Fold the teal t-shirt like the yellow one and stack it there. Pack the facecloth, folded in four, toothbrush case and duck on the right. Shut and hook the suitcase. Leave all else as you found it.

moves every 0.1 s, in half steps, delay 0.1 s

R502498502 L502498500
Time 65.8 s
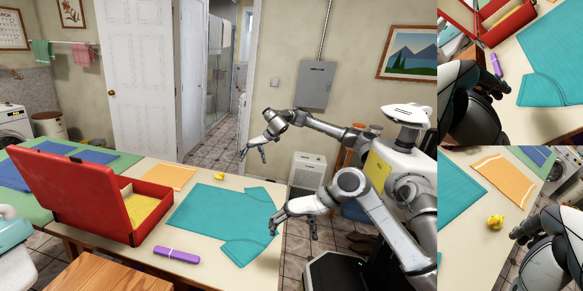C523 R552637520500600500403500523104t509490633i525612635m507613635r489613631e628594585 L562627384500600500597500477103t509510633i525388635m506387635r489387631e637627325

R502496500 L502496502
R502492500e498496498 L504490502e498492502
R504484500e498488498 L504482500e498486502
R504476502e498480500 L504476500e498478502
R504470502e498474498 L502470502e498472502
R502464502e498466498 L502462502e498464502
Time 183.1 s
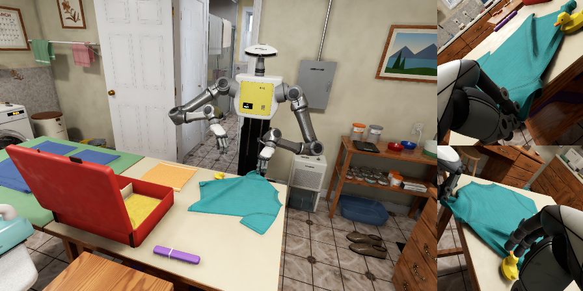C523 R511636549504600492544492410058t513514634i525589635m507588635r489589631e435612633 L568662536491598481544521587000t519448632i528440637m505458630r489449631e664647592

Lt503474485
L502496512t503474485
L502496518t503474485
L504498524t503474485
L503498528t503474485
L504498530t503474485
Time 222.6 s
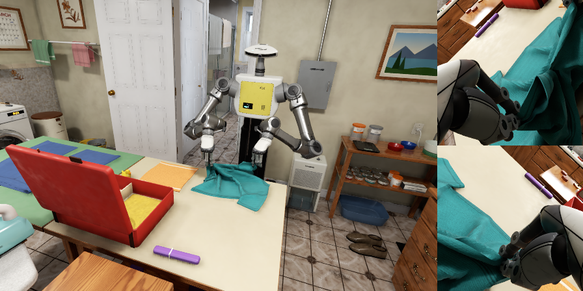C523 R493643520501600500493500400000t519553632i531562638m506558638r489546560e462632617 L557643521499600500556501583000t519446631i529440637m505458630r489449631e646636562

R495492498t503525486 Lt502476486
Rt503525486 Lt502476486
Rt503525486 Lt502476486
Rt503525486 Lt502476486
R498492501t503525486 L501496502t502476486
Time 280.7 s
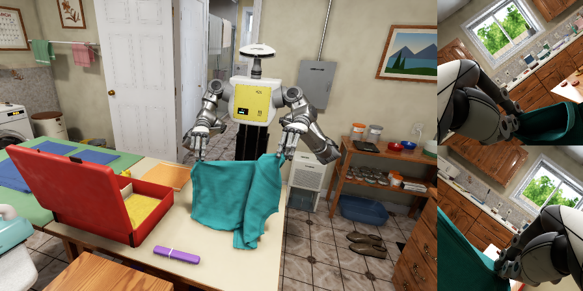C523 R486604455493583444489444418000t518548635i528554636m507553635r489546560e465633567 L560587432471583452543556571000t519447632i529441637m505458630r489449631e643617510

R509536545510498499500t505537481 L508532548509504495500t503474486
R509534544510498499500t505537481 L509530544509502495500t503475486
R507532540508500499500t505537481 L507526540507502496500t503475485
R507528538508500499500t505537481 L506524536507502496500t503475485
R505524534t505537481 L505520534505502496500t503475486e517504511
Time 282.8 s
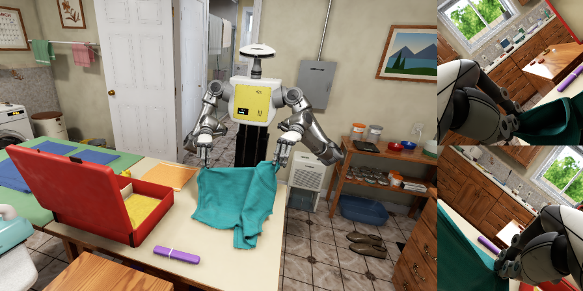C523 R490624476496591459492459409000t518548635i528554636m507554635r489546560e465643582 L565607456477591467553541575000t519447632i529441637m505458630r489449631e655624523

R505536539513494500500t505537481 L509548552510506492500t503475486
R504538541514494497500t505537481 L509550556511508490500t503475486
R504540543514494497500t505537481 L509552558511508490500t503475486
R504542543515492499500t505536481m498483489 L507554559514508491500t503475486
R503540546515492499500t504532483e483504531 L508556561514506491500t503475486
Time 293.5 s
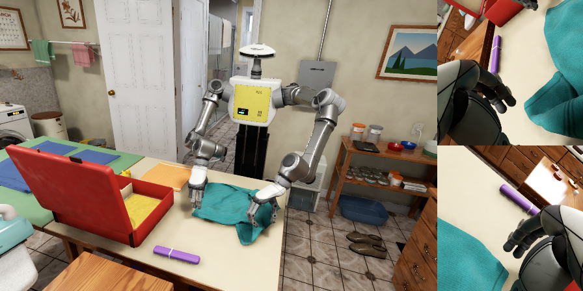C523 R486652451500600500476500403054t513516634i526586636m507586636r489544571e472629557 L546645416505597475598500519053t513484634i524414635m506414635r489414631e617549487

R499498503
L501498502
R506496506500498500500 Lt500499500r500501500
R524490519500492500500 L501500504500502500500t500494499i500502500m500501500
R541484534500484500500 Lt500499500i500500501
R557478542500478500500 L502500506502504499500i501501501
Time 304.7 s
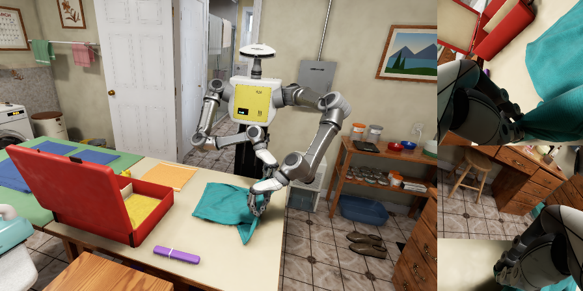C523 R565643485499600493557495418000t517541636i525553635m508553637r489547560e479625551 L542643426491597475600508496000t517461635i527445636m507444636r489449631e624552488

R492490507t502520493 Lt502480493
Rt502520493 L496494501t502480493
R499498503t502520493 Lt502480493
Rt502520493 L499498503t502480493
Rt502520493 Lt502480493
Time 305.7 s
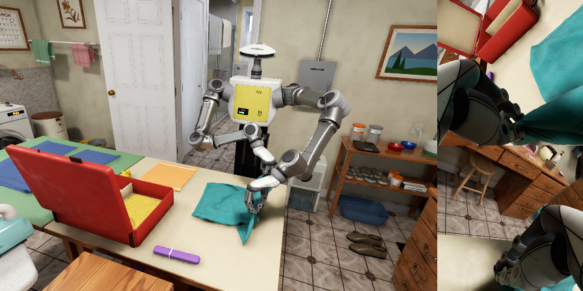C523 R563641486499600493559495419000t517541636i525553635m508553637r489547560e477624551 L539641426490596475600509496000t517461635i527445636m507444636r489449631e624551488

Rt502520493 Lt502480493
Rt502520493 Lt502480493
Rt502520493 Lt502480493
Rt502520493 Lt502480493
Rt503521493i498491497 Lt502480493
R493490504t503525490i497489495m498488493e484484491 L495488504t503475491i495514494m499508496
R485476505498498501500t503526490e473474488 L487476506497500499500t503475490
R477464508496496501500t503526490 L479464507t503475490
R472458510496494499500t503525490 L476458510496500499500t503475490
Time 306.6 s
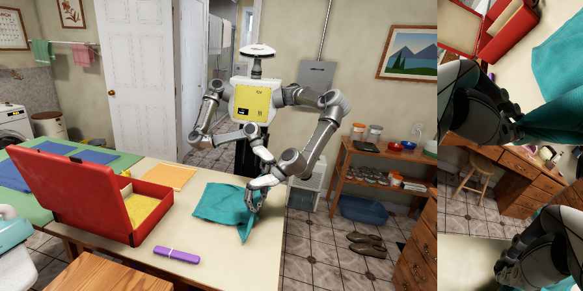C523 R561637487499600491560494420000t517541636i526554636m509554637r489547560e473621550 L538637427491596474600508496000t517460635i528446636m507444636r489449631e623548488

R472456510497494499500t503525490 L472452512t503475490
R469452508498492501500t503525490 L472450512496500499500t503475491
R467448509498492501500t503525490 L470448510t503475491
R462446511496492501500t503525490 L467446514496500501500t503475490
R460444514496492499500t503525490 L463442515496500501500t503475490
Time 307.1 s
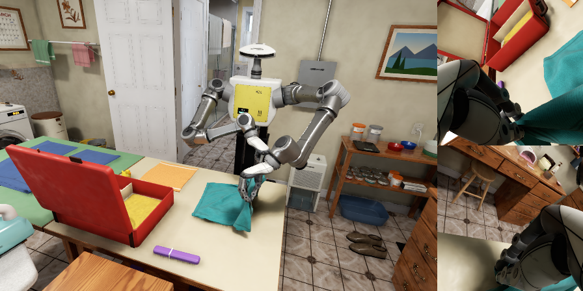C523 R553626488499599489565492424000t517541635i526554636m509554637r489547560e465615549 L530625429491595471600509496000t517460635i528446636m507444636r489449631e619538489

R458442514496492499500t503525490 L461440516496500499500t503475490
R455440516496492501500t503525490 L457438517496500499500t503475491
R453438516496492501500t503525490 L455438517494500500500t503475491
R450436515496490501500t503525490 L453436518t503475491
R448436516496490499500t503525490 L453436518496500499500t503475490
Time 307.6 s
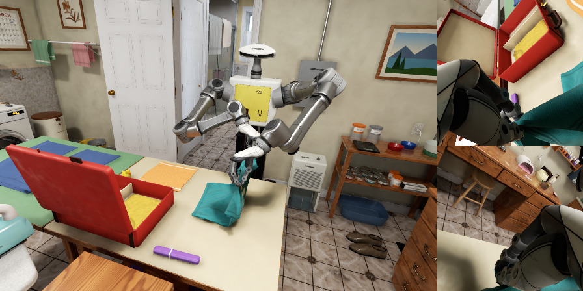C523 R542612491500599484570489429000t517541635i526554635m509553637r489547560e454607549 L521612432491594467600508495000t517460635i528445636m507444636r489449631e612526492

R447436518496490499500t503525490 L451434519494500500500t503475490
R446436521496490501500t503525490 L448436522494500500500t503475490
R446436521494490502500t503525490 L448436522494500500500t503475491
R444438521494492502500t503525490 L446436523494502502500t503475491
R444440521492494501500t503525490 L446440523494502502500t503475490
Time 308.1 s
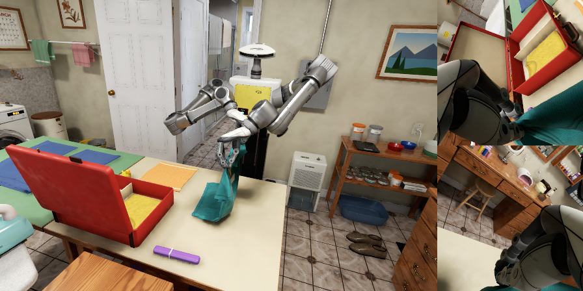C523 R529596495501598479576486436000t517541635i526554635m509553637r489547560e442597553 L508596436491592463600508495000t517460635i528445636m507444636r489449631e603515497

R445440523490494501500t503525490 L446440523494500502500t503475490
R445442523491494503500t503525490 L446442523494500502500t503475490
R443444524491494503500t503525490 L445442523494502502500t503475491
R442446522491494503500t503525490 L445444523494502502500t503475491
R445448523491494503500t503525490 L446448523494500502500t503475490
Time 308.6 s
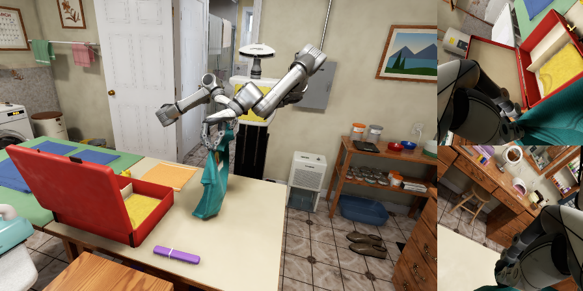C523 R514581500501596471579481442000t517541635i525554635m509553636r489547560e429589562 L493581441489590459599509493000t517460635i528445636m507444636r489449631e591506504

R446448523491494503500t503525490 L448450522495500504500t503475490
R448452522492494503500t503525490 L449452524495502504500t503475490
R450456521492494503500t503525490 L452454521494502502500t503475491
R452458521492496501500t503525490e474488536 L452458521494500502500t503475491
R454460520492496501500t503525490e479492532 L456462519494500502500t503475491
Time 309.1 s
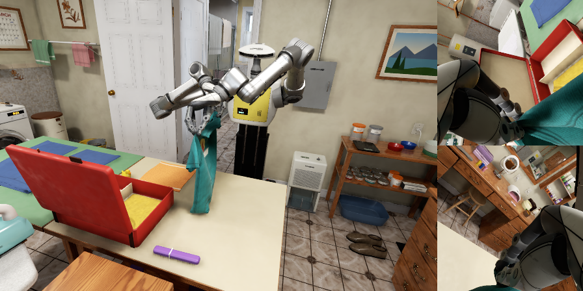C523 R498568505501593462583478448000t517541635i525554635m509553636r489547560e420582572 L478568446487588455599511492000t517460635i528445636m507444636r489449631e581502511

R458464519494496502500t503525490 L458464519494500502500t503475490
R461468516494496502500t503525490 L462466517t503475490
R465470514494496502500t503525490 L463468517497500503500t503475490
R467472515494496502500t503525490 L469472515t503475490
R471474514494498502500t503525490 L473476514496502501500t503475490
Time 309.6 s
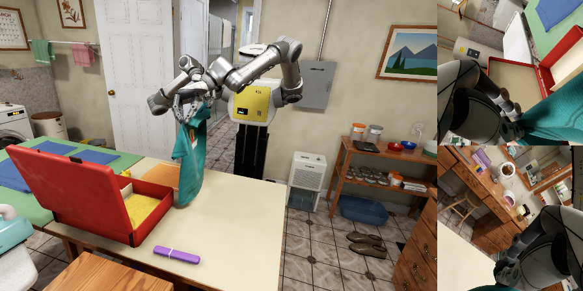C523 R488561509502590457585476453000t517541635i525554635m509553636r489547560e415580580 L468561450486587452599512492000t517460635i528445636m507444636r489449631e572500516

R482482510t503526490 L482484510496502501500t503475491
Rt503525490 L493490504t503475491
R503498501501498502500t503525490 Lt503475490
Rt503525490 Lt503475490
Rt503525490 Lt503475490
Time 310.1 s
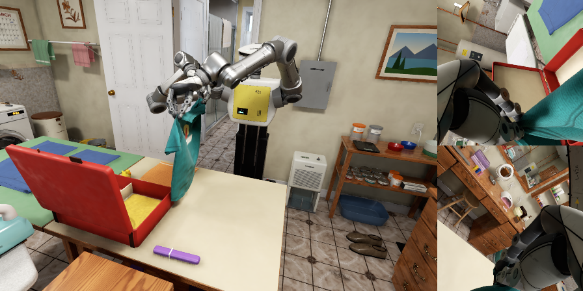C523 R485558510501590456586476454000t517541635i525554635m509553636r489547560e414579582 L464558451485586451599512491000t517460635i528445636m507444636r489449631e570500517

Rt503525490 Lt503475490
Rt503525490 Lt503475490
Rt503525490 L505498502t503475491
R507498502t503525490 L509498501t503475491
R509498501t503525490 Lt503475490
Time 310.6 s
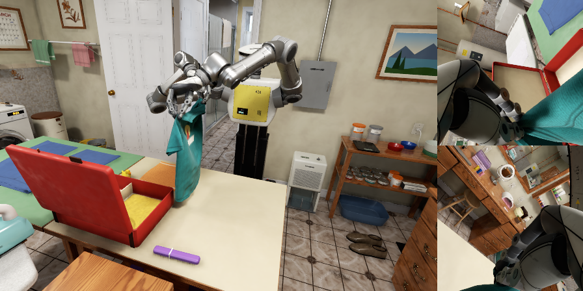C523 R485558510501590456586476454000t517541635i525554635m509553636r489547560e414579582 L464558451485586451599512491000t517460635i528445636m507444636r489449631e570500517

Rt503526490 Lt503475490
Rt503525490 Lt503475490
Rt503525490 Lt503475490
Rt503525490 Lt503475490
Rt503525490 Lt503475491
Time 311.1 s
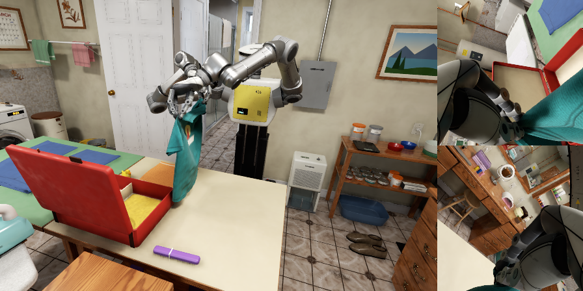C523 R485558510501590456586476454000t517541635i525554635m509553636r489547560e414578582 L465558451485586451599512491000t517460635i528445636m507444636r489449631e570500517

Rt503525490 L505498502t503475491
Rt503525490 Lt503475490
Rt503525490 Lt503475490
Rt503525490 Lt503475490
Rt503525490 Lt503475490
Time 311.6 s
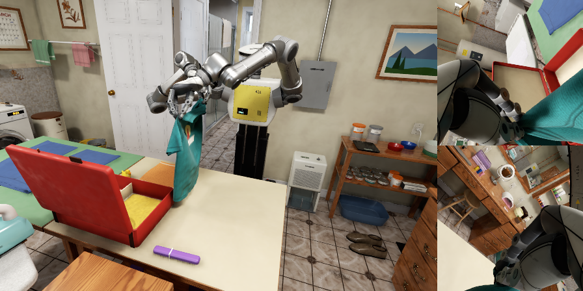C523 R485558510501590456586476454000t517541635i525554635m509553636r489547560e414578581 L465558451485586451599512491000t517459635i528445636m507444636r489449631e570500517

Rt503525490 Lt503475490
Rt503525490 Lt503475491
Rt503525490 Lt503475491
Rt503525490 Lt503475490
Rt503525490 Lt503475490
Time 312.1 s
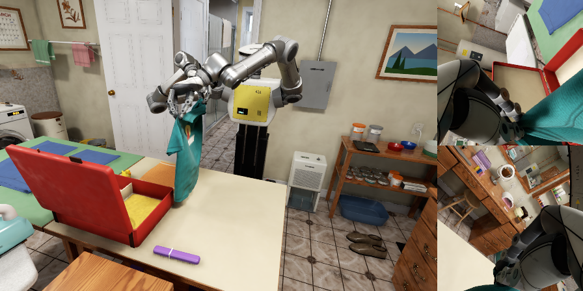C523 R485558510501590456586476454000t517541635i525554635m509553636r489547560e414578582 L465558451485586451599512491000t517459635i528445636m507444636r489449631e570500517

Rt503525490 Lt503475490
Rt503525490 Lt503475490
Rt503525490 Lt503475490
R512502498t503525490 L513502500t503475491
R523510494503502501500t503525490 L524510496t503475491
R535516490505502502500t503526490 L535516490t503475490
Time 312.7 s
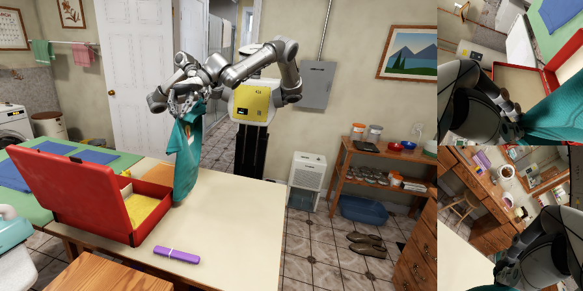C523 R486559510501590456585476454000t517541635i525554635m509553636r489547560e415579580 L466559451485586451599512491000t517460635i528445636m507444636r489449631e572500516

R538518489508502504500t503526490 L538520487t503475490
R540520488507502502500t503525490 L540522488502500499500t503475490
R538522489507504502500t503525490 L539526491t503475490
R538528489506504500500t503525490 L538526489502500499500t503475490
R540532488506502500500t503525490 L541532490504500499500t503475490
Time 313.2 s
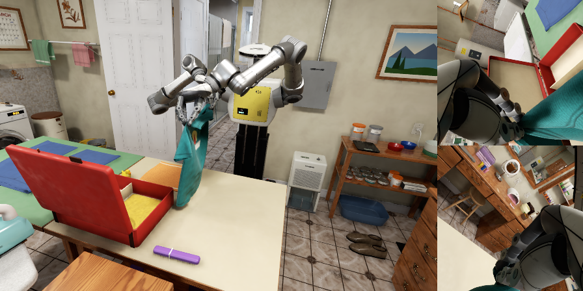C523 R495565506498592462585481450000t517541635i525554635m509553636r489547560e419579572 L475565448485586451599512491000t517459635i528445636m507444636r489449631e580501511

R544534487504502501500t503525490 L544534487504500501500t503475491
R546536486506504500500t503526490 L546538486504500501500t503475491
R546540486506504500500t503526490e531528466 L547542484504500501500t503475490
R545544484506504500500t503525490 L545544484504500501500t503475490
R548546486506504500500t503525490 L546548486504500501500t503475490
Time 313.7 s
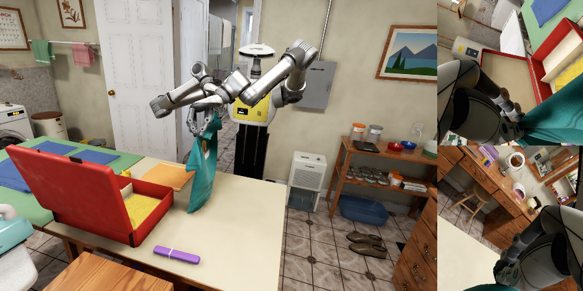C523 R506575503497595467583484447000t517541635i525554635m509553636r489547560e426584564 L485575444485588454599512491000t517459635i528445636m507444636r489449631e590506504

R548548486508504499500t503525490 L548550486504500499500t503475490
R548552486508504499500t503525490 L550550485504500499500t503475490
R549554483509504501500t503525490 L549554483506500500500t503475490
R549554483509504501500t503525490 L549556483506500500500t503475491
R549556483508504499500t503525490 L549558483506500500500t503475491
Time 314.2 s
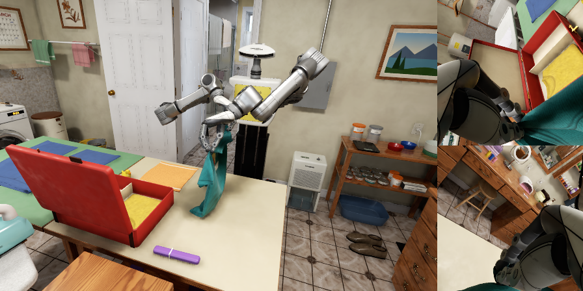C523 R517589499496597475581489443000t517541635i525554635m509553636r489547560e435591557 L497589440485590458599513492000t517459635i528445636m507444636r489449631e600515497

R550558485508504499500t503525490 L550556485t503475490
R550558485508504499500t503525490 L550556485504500501500t503475490
R552556484508504499500t503525490 L550556485504500501500t503475490
R552556484508504499500t503525490 L551558482506500500500t503475490
R551556482509506501500t503525490 L551556482506500500500t503475490
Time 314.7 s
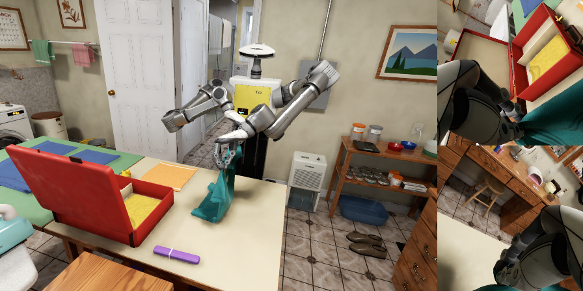C523 R531605494496599484578494438000t517541635i525554635m509553636r489547560e445599551 L511605435485591462599513493000t517459635i528445636m507444636r489449631e611527492

R551556482509506501500t503525490 L551554482506500500500t503475490
R550554485509506501500t503525490 L549552483504500501500t503475491
R550552485507508502500t503525490 L547552484505500502500t503475491
R548550486507508502500t503525490 L548552486504500501500t503475490
R545550484509508501500t503525490 L547550484504500501500t503475490
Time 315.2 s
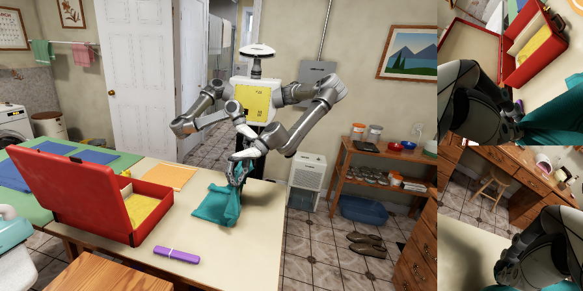C523 R543618490493599492575500434000t517541635i525554635m509553637r489547560e457605546 L522618430484593467599514493000t517459635i528445636m507444636r489449631e620539489

R544548485508508499500t503525490 L544548485504500501500t503475490
R544548485506506500500t503525490 L544548485505500502500t503475490
R542546486506506500500t503525490 L540544486504500501500t503475490
R540544488507506502500t503525490 L540544488504500501500t503475491
R537540490506506500500t503525490 L536540488504500501500t503475491
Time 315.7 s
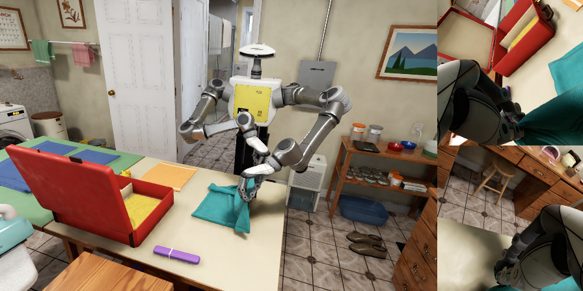C523 R554631486492600501571506430000t517541635i525554635m509553637r489547560e469609543 L533631426484594471599515494000t517459635i528445636m507444636r489449631e626550488

R535538490506506500500t503525490 L537540490504500501500t503475490
R532536489504506501500t503525490 L532536489504500501500t503475490
R532534489504506501500t503525490 L531536492t503475490
R531532492504504501500t503525490 L529532492503500501500t503475490
R527530493504504501500t503525490 L528528490502500499500t503475491
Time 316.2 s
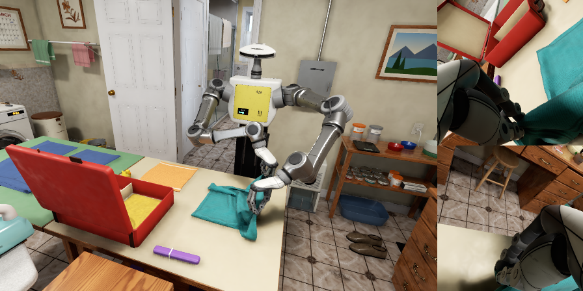C523 R564642482491599508567512426000t517541635i525554635m509553637r489547560e479612542 L543642423482595475598517494000t517459635i528445636m507444636r489449631e629558488

R523526494504504501500t503525490 L525526492502500499500t503475491
R521522495t503525490 L521524495502500499500t503475490
R513514495502502499500t503525490 L512516498t503475490
Rt503525490 L504504501t503475490
R499498503t503525490 L499498504500500500500t503475490
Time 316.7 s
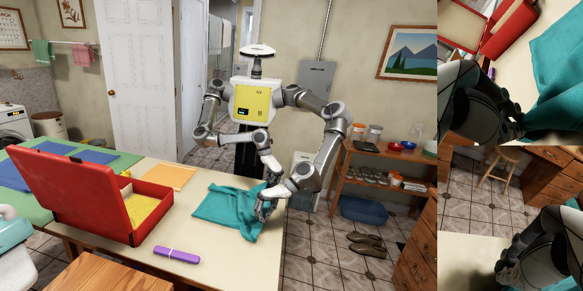C523 R569647480491599511565514425000t517541635i525554635m509553637r489547560e484613541 L548648421482596476598517494000t517459635i528445636m507444636r489449631e630563488

Rt503525490 Lt503475490
Rt503525490 Lt503475490
Rt503525490 L499498503t503475491
Rt503525490 Lt503475491
R496498501t503525490 Lt503475491
Rt503525490 Lt503475490
R497498503t503525490 Lt503475490m499509496
